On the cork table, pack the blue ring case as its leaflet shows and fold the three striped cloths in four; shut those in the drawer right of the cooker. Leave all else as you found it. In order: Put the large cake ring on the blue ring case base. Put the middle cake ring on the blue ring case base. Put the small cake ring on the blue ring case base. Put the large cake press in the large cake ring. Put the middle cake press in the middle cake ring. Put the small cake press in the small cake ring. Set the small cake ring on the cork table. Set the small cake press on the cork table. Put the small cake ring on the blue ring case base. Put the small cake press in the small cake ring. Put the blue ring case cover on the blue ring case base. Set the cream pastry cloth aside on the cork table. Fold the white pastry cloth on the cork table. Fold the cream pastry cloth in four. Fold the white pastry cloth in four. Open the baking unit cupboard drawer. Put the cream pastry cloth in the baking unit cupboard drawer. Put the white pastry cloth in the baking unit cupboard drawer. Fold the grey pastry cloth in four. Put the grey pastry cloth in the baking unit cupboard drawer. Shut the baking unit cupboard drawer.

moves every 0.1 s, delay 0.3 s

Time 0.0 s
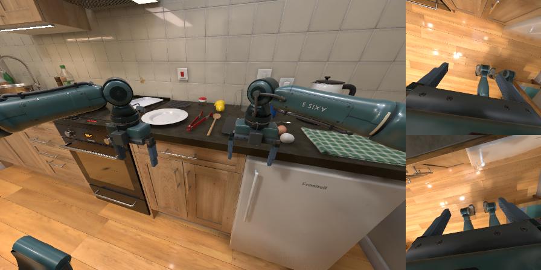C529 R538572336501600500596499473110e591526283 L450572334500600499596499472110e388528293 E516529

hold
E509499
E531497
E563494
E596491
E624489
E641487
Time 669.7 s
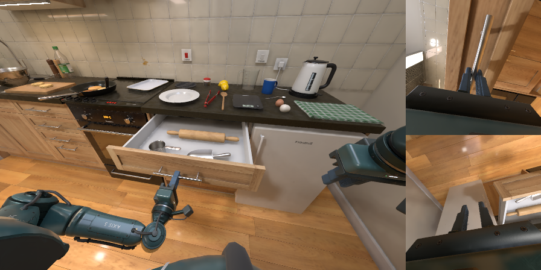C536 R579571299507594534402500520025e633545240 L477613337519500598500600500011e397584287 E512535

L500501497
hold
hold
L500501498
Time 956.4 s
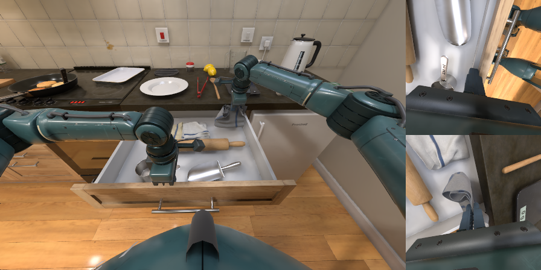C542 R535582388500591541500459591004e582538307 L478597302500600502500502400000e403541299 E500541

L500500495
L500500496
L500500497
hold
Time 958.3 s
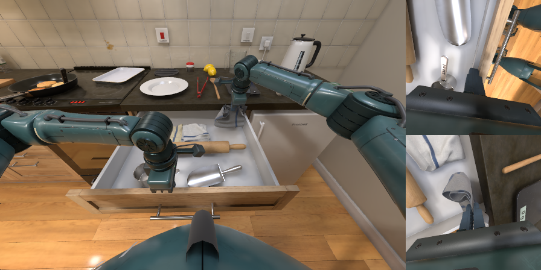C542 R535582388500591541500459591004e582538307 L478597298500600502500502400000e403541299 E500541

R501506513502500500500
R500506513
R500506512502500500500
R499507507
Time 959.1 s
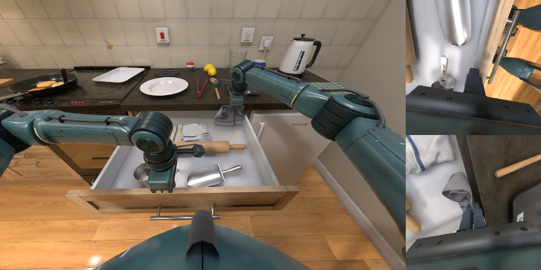C542 R535587397500590544500456590004e576541309 L478597298500600502500502400000e403541299 E500541

R501511501
R501510501
R501509501
R500510501
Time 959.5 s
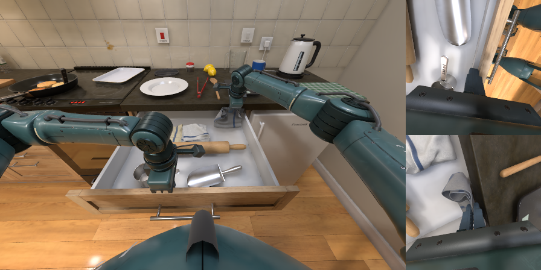C541 R535590397500590544500456590004e575543309 L478597298500600502500502400000e403541299 E500541

R500511500
R500508496
R500501491
R501499488
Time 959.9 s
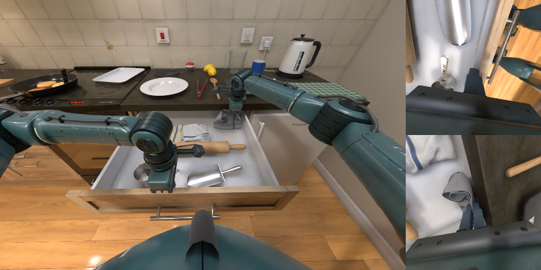C541 R535593397500590544500456590004e575544309 L478597298500600502500502400000e403541299 E500541

R501500488
R500500488
R500500489
R500501489
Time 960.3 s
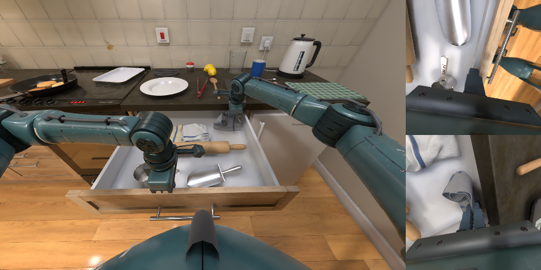C542 R535595393500590544500456590004e580546307 L478597298500600502500502400000e403541299 E500541

R500502488
R500502488e509499497
R500502489e510497496
R500502489
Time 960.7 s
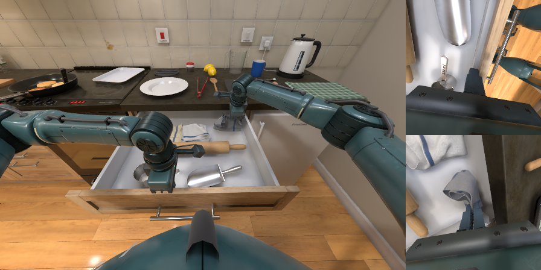C542 R535595388500590544500456590004e584546306 L478597298500600502500502400000e403541299 E500541

R500502489
hold
R500501498
hold
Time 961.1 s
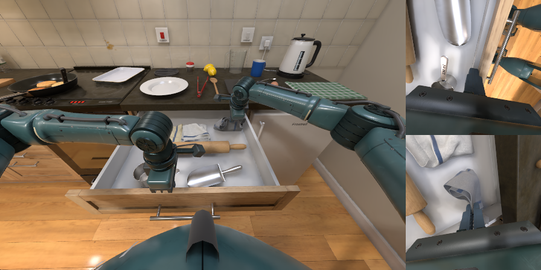C542 R535595384500590544501456590004e588545304 L478596298500600502500502400000e403541299 E500541

hold
hold
hold
hold
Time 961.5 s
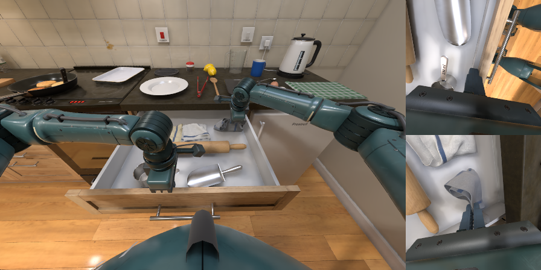C542 R535596383500590544501456590004e588545304 L478596298500600502500502400000e403541299 E500541

hold
R500502496
R500504492
R500505491501500500500
R500505491
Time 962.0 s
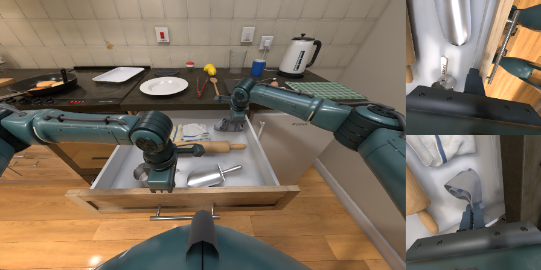C542 R535596382500590544501456590004e588545304 L478596298500600502500502400000e403541299 E500541

R500506491
R500506492
R500506492501500499500
R500507492
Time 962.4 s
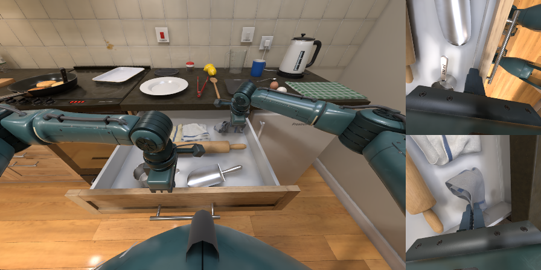C542 R535598379500589545501455589004e591546303 L478596298500600502500502400000e403541299 E500541

R500507493500500500500
R500507493
R500507493
R500507493
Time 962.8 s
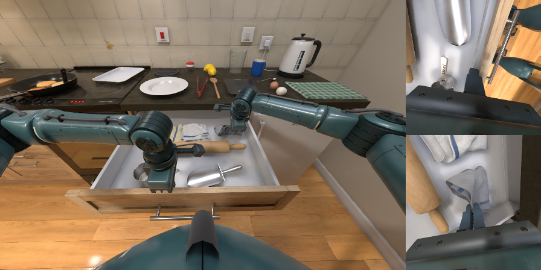C542 R535601375500589545500455589004e593548302 L478596298500600502500502400000e403541299 E500541

R500504496
hold
R500500500
hold
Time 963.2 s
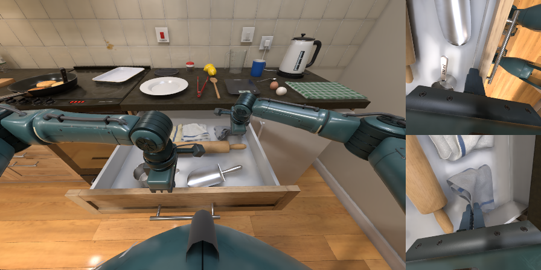C542 R535604373500589545500455589004e595549301 L478596298500600502500502400000e403541299 E500541

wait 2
R500502498501500500500
R501505497503500500500
R501507496504500500500
R501507496503500500500
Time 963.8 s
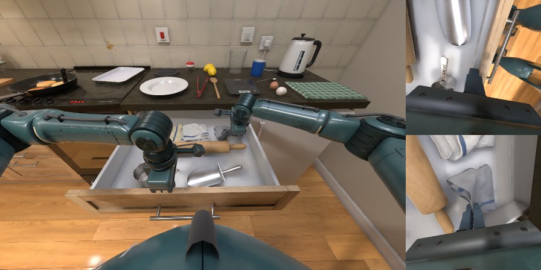C542 R535604372500589545500455589004e595549301 L478596298500600502500502400000e403541299 E500541

R501507497503500500500
R501507497503500500500
R501507498503500500500
R500508499503500500500
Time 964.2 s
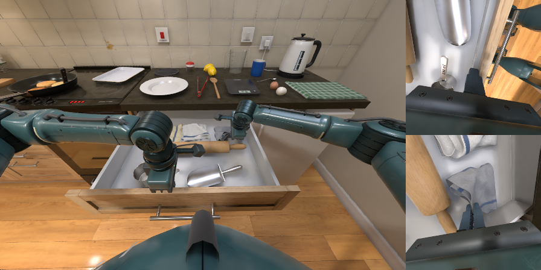C542 R535607371500587549501451587004e597551300 L478596298500600502500502400000e403541299 E500541

R500508499
R500507500502499500500
R500506500503500500500
R500507500503500500500
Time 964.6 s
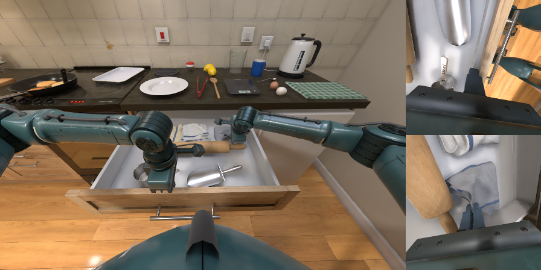C542 R536610370500585553501447585004e598553299 L478596298500600502500502400000e403541299 E500541

hold
hold
hold
hold
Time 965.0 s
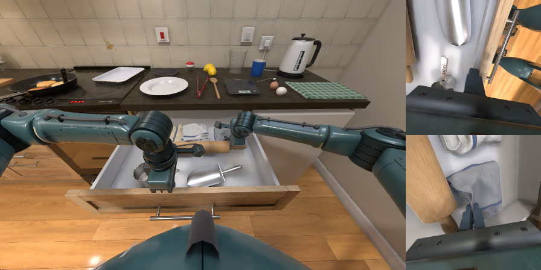C542 R536613370500583556500444583004e598555298 L478596298500600502500502400000e403541299 E500541

hold
R500501500500500499510
R501500501499500499506
R500499501
R500497501499500500505
hold
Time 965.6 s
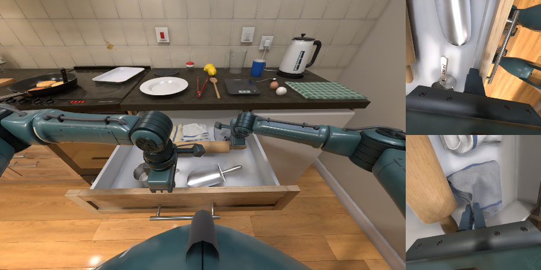C542 R536613370500583556500444583010e598555298 L478596298500600502500502400000e403541299 E500541

R500498501
R500498500
R500497499
R500495497499500500500
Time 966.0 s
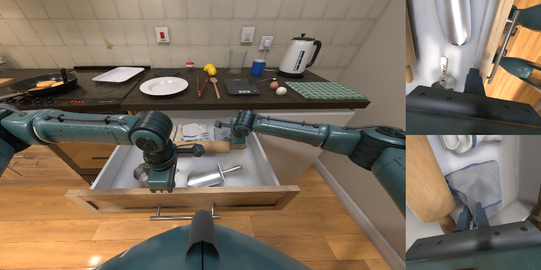C542 R536612371500584555500445584015e598554298 L478596298500600502500502400000e403541299 E500541

R500493496
R501491495
R501490495499500500503
R501489495e505491498
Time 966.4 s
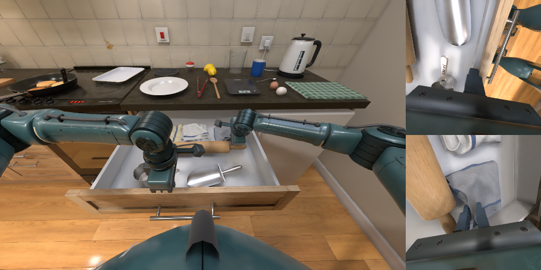C542 R536610370500584554500446584015e598554298 L478596298500600502500502400000e403541299 E500541

R501489495
R501487495499500500500
R501486496
R501484496498500500500
